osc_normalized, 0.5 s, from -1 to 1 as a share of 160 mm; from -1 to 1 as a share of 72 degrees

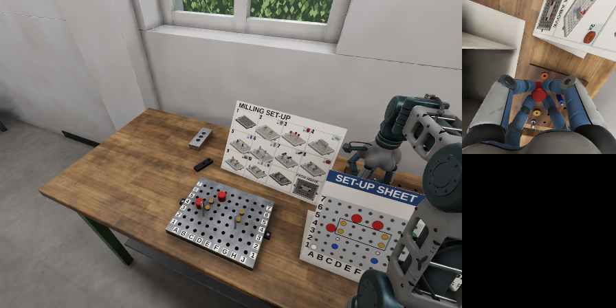R 609 -18 1016, 4 -2 -100, 89 -45 4, 25, tips 0 -22 156, 21 0 157, 0 22 157, -22 0 157. Base. Head 24 43. Camera 16 197 1553, 67 30 -68, 41 -91 0

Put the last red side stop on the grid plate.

[-0.217, 0.699, 0.017, 0.001, 0.028, 0.059, 0.88, 0.000, 0.000, 0.000, 0.000, 0.000, 0.000, 0.000, 0.000, 0.000, 0.000, 0.000, 0.000, 0.000, 0.000, 0.000, 0.000, 0.000]
